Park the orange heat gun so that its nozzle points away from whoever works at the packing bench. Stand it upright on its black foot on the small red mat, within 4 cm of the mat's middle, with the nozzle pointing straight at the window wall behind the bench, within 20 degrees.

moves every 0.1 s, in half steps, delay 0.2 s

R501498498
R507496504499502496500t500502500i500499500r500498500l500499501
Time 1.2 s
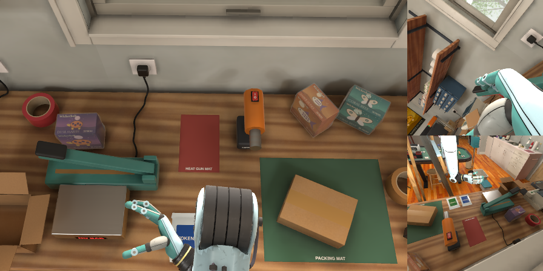C564 R454741302401483498501485599096t515488623i521606624m504606625r487607622l472604602e509664290

R515494516497506490500t500507502i500497501m500498500
R528490531495512483500t500501500i500499500
R536488543492518475500t500499500
R545486551489522470500
R546486555488526466500e469420438
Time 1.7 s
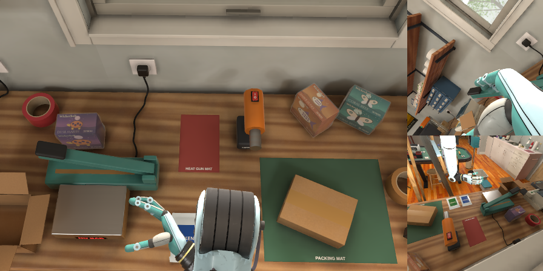C564 R457741305401490502504487599096t515492624i521603625m504605625r488605622l472603603e510661287

R547486557486530467500e455420434
R543486558485532465500
R543486558486532467500
R542486556484532467500
R540488555484534467500
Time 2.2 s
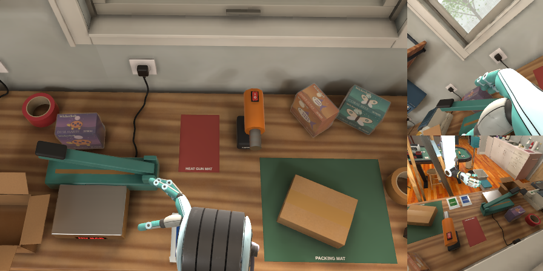C564 R466740318403515522521494598096t515489624i521604624m504604625r487605622l472603603e504645275

R540488555484534467500
R538490555484536469500
R538490557485536471500
R535492552488534474500
R530492545489530478500
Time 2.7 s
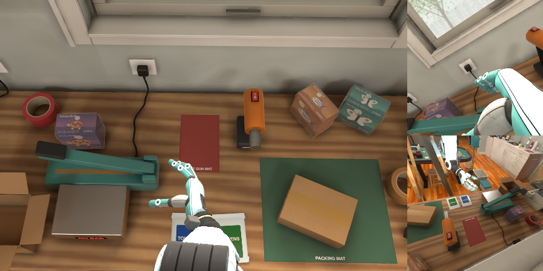C564 R475739332417539540543498590096t515489624i521604624m504604625r487605622l472603603e498632260

R526496538492528480500e460488479
R523498533493524483500e427500487
R519502528494520487500e388512494
R515500523497518489500e365526495
R513496521497516490500e362534494
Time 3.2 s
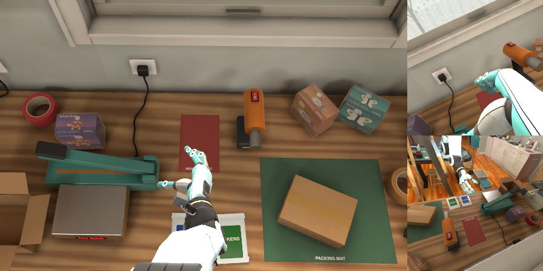C564 R482739341434554552560496580096t515489624i521604624m504604625r487605622l472603603e490628254

R512494519499516490500e368538492
R512494519500514492500e379544493
R516496524499518490500e362564494
R523498535497526484500e326600492
R528498544500534479500e303638491
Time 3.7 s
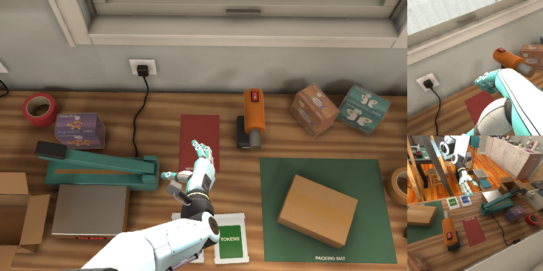C564 R485739347444559558569493572096t515489624i521604624m504604625r487605622l472603603e463635253

R530496550503538474500e304666488
R530496551505540474500e332678490
R530496550506540471500e364676491
R527500546505540469500e396666494
R525502542505540467500e419656495
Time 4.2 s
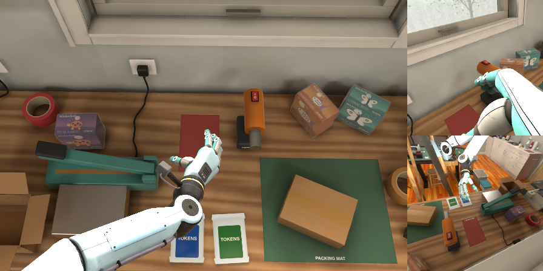C564 R492739357470566569582482554096t515490624i521604624m504604625r487605622l472603603e427661251

R525504541503538468500e442646503
R526504538502536466500e461628508
R524504537498536465500e482596516
R523504535496534466500
R523504535491534465500
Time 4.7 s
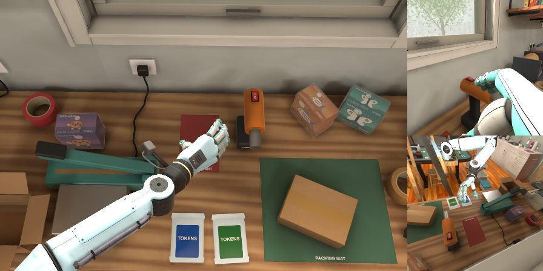C564 R498739366505567574587461530096t515490624i521604624m504604625r487605622l472603603e410693250

R523504535488534466500e529484539
R523504535484534467500e547450551
R524502537482532470500e560440561
R524500537481532472500e563454564
R524502539478532475500
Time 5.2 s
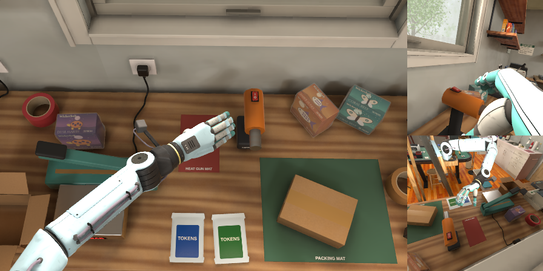C564 R504741374539568562580441513096t515490624i521604624m504604625r487605622l472603603e413697257

R526504538474534477500
R531506541473536479500
R534508544472536483500
R539510547471536488500e601524593
R544510547472536492500e610538594
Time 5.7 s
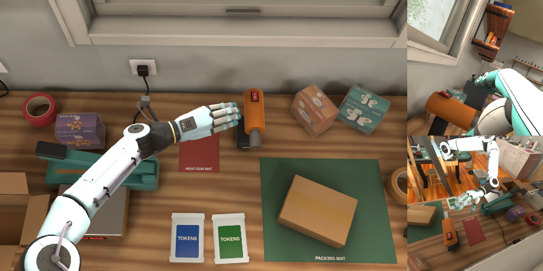C564 R510742382564567538570429506096t515490624i521604624m504604625r487605622l472603603e428691272

R546512547475536493500e617554590
R544514541480532496500e617562583
R538512535485526498500
R530508522489518499500
R518504511494510500500
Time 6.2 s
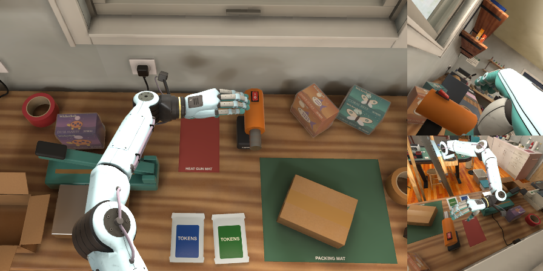C564 R519745390574567507567426502096t515490624i521604624m504604625r487605622l472603603e450700291

hold
hold
hold
hold
hold
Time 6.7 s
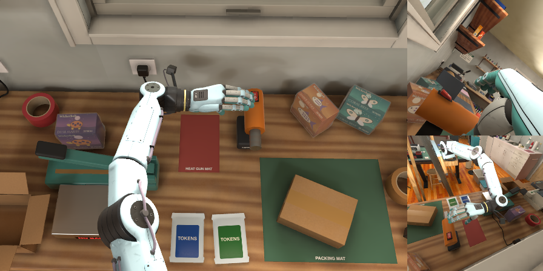C564 R522746393574567500567426501096t515490624i521604624m504604625r487605622l472603603e461706297

hold
R501494496
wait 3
R518512499t500501500i500497501m500499500r500499500l500501500
R535526500t500504501i500492501m500496500r500496500l500498501
R556546500500502500500t500507501i500489501m500492500r500492500l500495503
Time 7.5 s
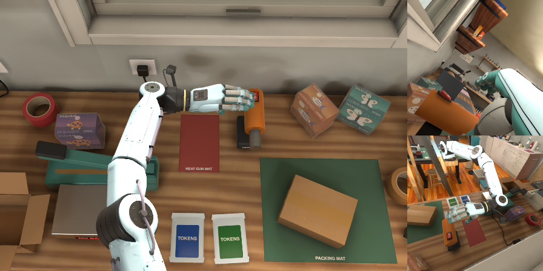C564 R522746392574567500567426501096t515490624i521604624m504604625r487605622l472603603e460706297

R567556501t500510500i500488500m500490500r500490500l500494503
R567556501t500511500i500496500m500489500r500489500l500493503
R560550498t500508500i500496500m500495500r500495500l500497502
R543536497t500503500m500495500r500496500
R530526497t500503500i500498500m500499500r500498500l500497501
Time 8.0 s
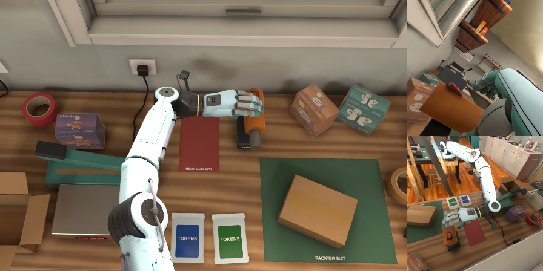C564 R532755393574567499567426500076t515501624i521591625m504594625r488593622l472596607e466711300

R518512499t500509500i500496500m500497500l500496501
Rt500501500i500500499m500499500r500498500l500498501
R506500498i500500499r500499500
Rt500497500i500501500
hold
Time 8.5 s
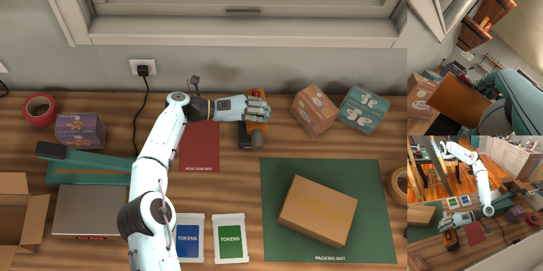C564 R538760393574567499567426500065t515508625i521587625m504589625r488589622l473588609e469714301

hold
R493490498t500497500i500503500m500503500r500504500l500503499
R484482496t500493500i500507500m500506500r500507500l500506498
R474472497t500490500i500510500m500509500r500510500l500508496
R467464495t500489500i500509501m500511500r500510500l500508496
R461456497502498499500t500491499i500508500m500510500r500508500l500507497
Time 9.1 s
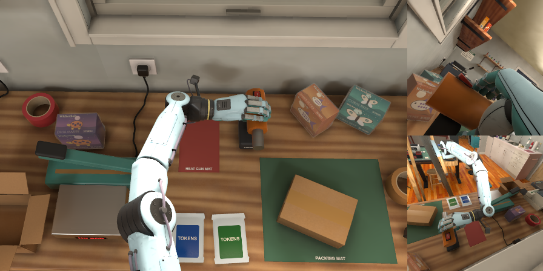C564 R537759393574567499567426500074t515502625i521591625m504592625r488592622l472593608e469713301

R455452497i500505499r500506500l499506497
R455452497l499505497
R459456496
R465464496e480486489
R474470497l500499501e485492492
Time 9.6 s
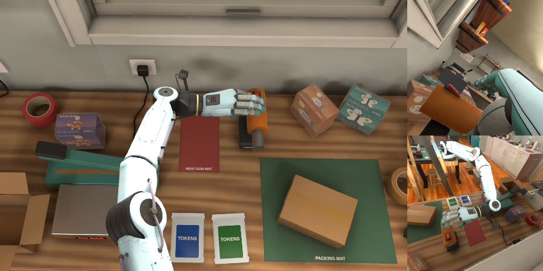C564 R529751393575567501567425500096t515490624i521601626m504604625r488604622l472601604e464707299

R485480498500498500500
Rl500499501
Rl500501499
hold
hold
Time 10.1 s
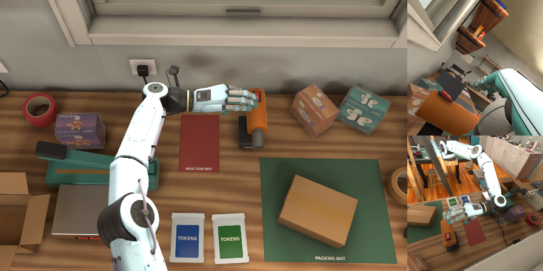C564 R524746393575567501567425501096t515490624i521599626m504604625r488605622l472601604e461705297

hold
hold
R503498497
hold
R503498497
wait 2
R518512497t500506501i500501499m500497500r500497500l500496502
R535528498t500509501i500498499m500493500r500494500l500495503
R556548498t500511501i500495499m500490500r500491500l500495502
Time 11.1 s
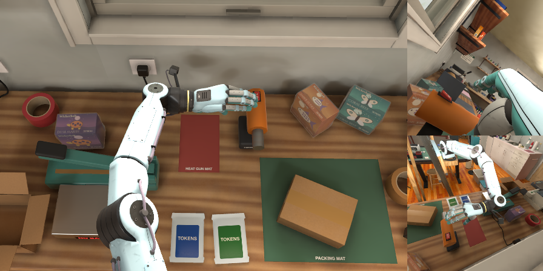C564 R524746393575567501567425501096t515490624i521599626m504604625r488605622l473600605e460705297

R565556499t500510500i500494499m500489500r500490500l500496502
R565556499t500503500i500493499m500495500r500490500
R558548499t500503500i500496500m500495500r500496500l500497501
R542534500t500499500i500501500m500499500r500497500
R531524499t500509500i500498500m500497500
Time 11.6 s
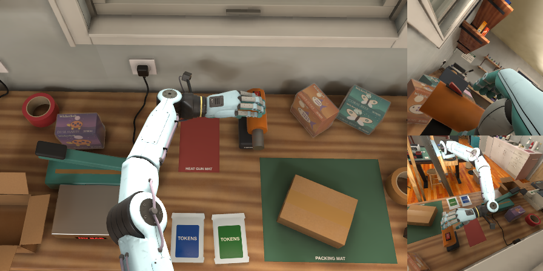C564 R534755393575567501567425501074t515503625i521592626m504592625r488592622l473593608e465709299

R516514499t500499500i500499500m500499500r500499500
Rt500502500r500498500l500499501
Rt501503500i500499500m500499500r500496500l500497501
Rt501506500i500497500m500497500
Rr500496500l500496500
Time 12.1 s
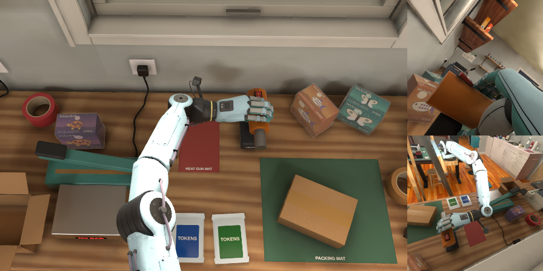C564 R540761393575567501567425501070t515505625i521589625m504590625r488589622l473591609e469713301

R503496497t500499500i501500500m500499500r500503500l500502500
Ri500501500m500501500l500504499
hold
R497494497t500496499i500504500m500504500r500504500l500504499
R491486497t500491499i500507500m500507500r500507500l500506498
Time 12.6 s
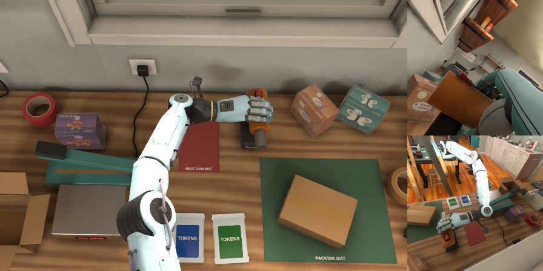C564 R540761393575567501567425501067t515505625i521588625m504587625r488588622l473590609e469713301

R480478498t500489499i500510500m500510500r500509500l500508497e488490493
R472468498t500489500i500507501m500511500r500510500l500508496e481488491
R463462496t500492500i500506500m500510500r500509500l499507496
R455452497i500506499
R455450497
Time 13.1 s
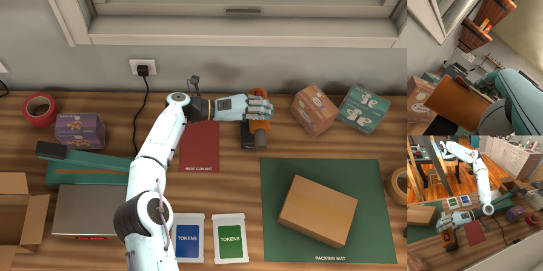C564 R538758393574567501567425501090t515494624i521598626m504598626r488598622l473598606e467711300

R457452496i500503499
R463460496
R470468497
R480476498
hold
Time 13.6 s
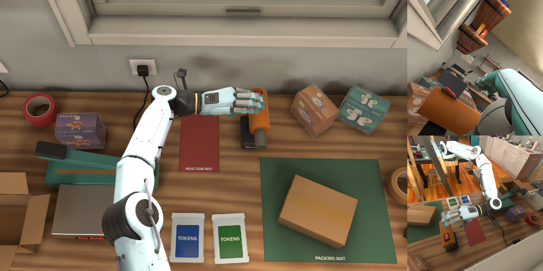C564 R529749393575567501567425501096t515490624i521604625m504604626r488604622l472600605e462706298

hold
R499496498
hold
hold
R518512497t500504501i500496501m500499500r500499500l500497501
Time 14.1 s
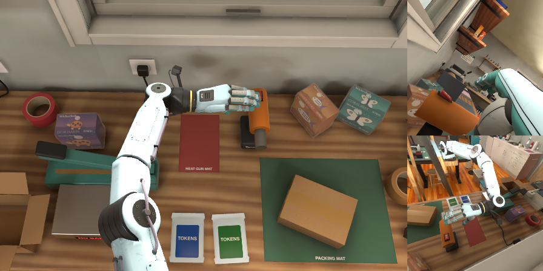C564 R526746393575567501567425501096t515490624i521604625m504604626r488604622l472600605e461704297

R535528498t500508501i500492501m500495500r500496500l500495503
R554546498t500510501i500490501m500492500r500493500l500494503
R565556501501498502500t500511500i500490500m500490500r500490500l500495502e525534513
R565554499t500508500i500496500m500490500r500489500l500497501
R556548500t500503500i500497500m500495500r500496500l500498501
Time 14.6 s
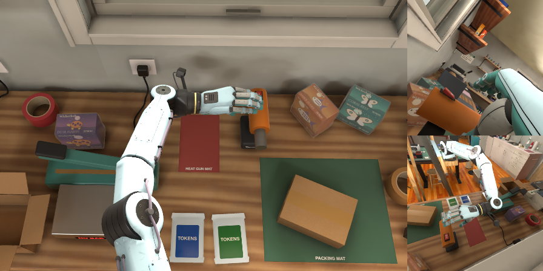C564 R530750393575567501567425501086t515497625i521596626m504600626r488600622l473594607e463706298

R541536498t500502500i500497500m500495500r500497500
R531524499t500503500i500499500m500500499r500498500
R518514499t500513500i500496500m500498500
Rt500498500i500500499
R506500498t500504500i500498500m500497500r500496500l500497501
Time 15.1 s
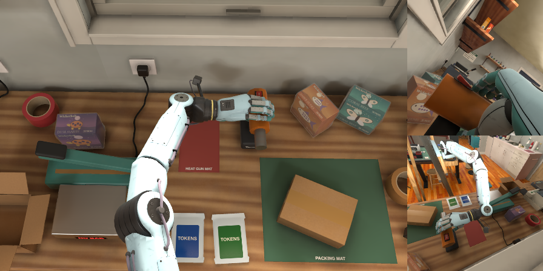C564 R541760393574567502567426502070t515505625i521589626m504590625r488591622l473591609e468712301

Rt500495499i500501500m500499500r500499500l499500500
Rl500501500
hold
Rt500499500
hold
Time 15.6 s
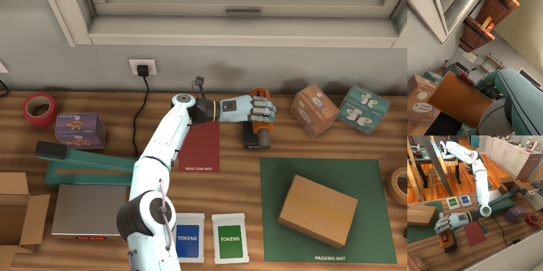C564 R542761393574567502567426502066t515507624i521588626m504588625r488588622l472589609e469712301

hold
R499498498
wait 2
R493490498t500497500i500503500m500503500r500504500l500504499
R486482496t500493500i500507500m500507500r500507500l500507497
R475470495500498500500t500490500i500510500m500510500r500510500l500508497
R469464495t500489500i500511500m500511500r500511499l499509496
R461456495t500491499i500505500m500509500r500509499l499507497
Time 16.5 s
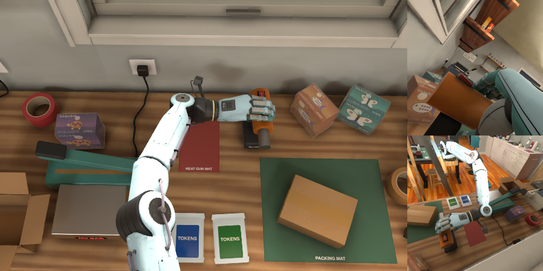C564 R541760393574567502567426502074t515503624i521591626m504591625r488592622l473593608e468712301

R459452496i500505499m500506500r500506500
R459452496r500503500
R461456495l500502499
R467462495500498500500
R477470494t500499500
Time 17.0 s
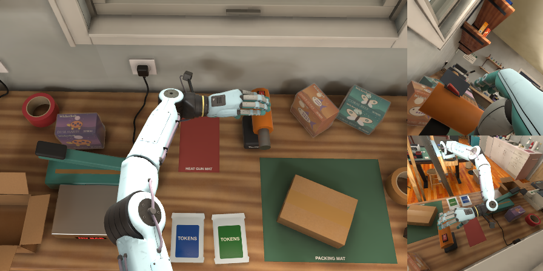C564 R533751393574567503567426502096t515490623i521603625m504604626r488605622l472601604e464705298

R486480496
hold
hold
hold
hold
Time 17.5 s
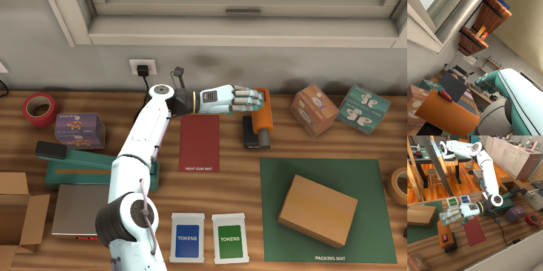C564 R528746392574567503567426503096t515489623i521604625m504604625r487605622l472603603e461701297

hold
Re496508501
R504498499
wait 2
R503498497
hold
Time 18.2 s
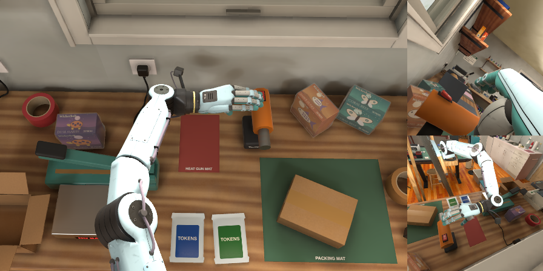C564 R528746393574567503567426503096t515489623i521604625m504604625r487605622l472603603e460702297

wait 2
R514512498t500507501i500494501m500497500r500496500l500498501
R527526500t500510501i500491501m500494500r500493500l500495503
R546544501500502500500t500509501i500489500m500491500r500490500l500493504
R555552502i500496500m500489500r500495500l501493503
R556554500t500504500i500497500m500495500r500495500l501497501
R550546499t500504500i500498500m500496500r500496500l500498501
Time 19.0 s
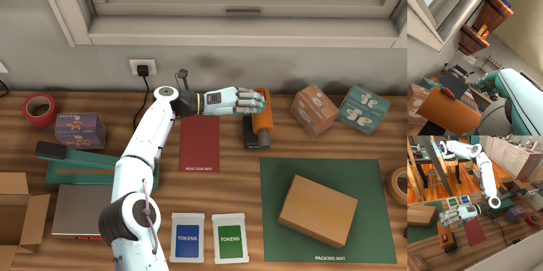C564 R532750393574567503567426503083t515498625i521595626m504598625r488598621l472599605e462704298

R537534499t500507501i500495500m500499500
R529522498t500500499i500501500r500499500
R516510499t500502500i500499500m500499500r500499500
R508504498t501509500i500495500m500497500
Rt500499500i500499500m500499500
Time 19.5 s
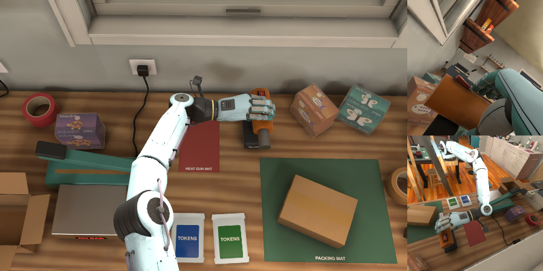C564 R541759393574567502567426502071t515505625i521590626m504592625r488592621l472593608e468710300

hold
Ri500503500
hold
Rt500503500i500498500m500496500r500496500l500497501
Rt500505500i500497500m500495500r500495500l500495501
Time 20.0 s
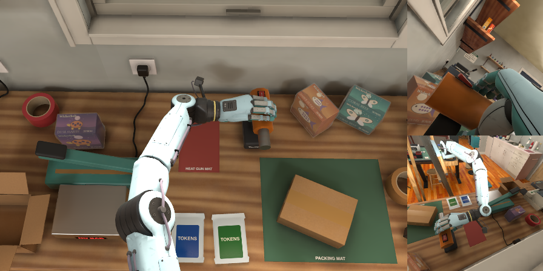C564 R542760393574567503567426502072t515503624i521590626m504590625r488591621l472593608e469711301

Ri500497500m500495500r500495500l500496501
R501498498t500504500i500496500m500495500r500495500l500495500
Rt500504500m500495500r500495500l500494500
Rt500504500i500496500m500495500r500495500
Rt500499500i500496500m500499500r500495500l500495500
Rt500499500i500496500r499500500l500494500
